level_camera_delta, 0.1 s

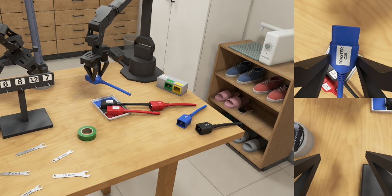R -364 496 971, 37 87 33, 66 0 -75, 66. L -153 515 1023, 1 100 -1, 50 1 87, 35. Camera 619, 4 50 87, 100 -8 0

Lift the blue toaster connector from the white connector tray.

R500500500 L489501502501534500490
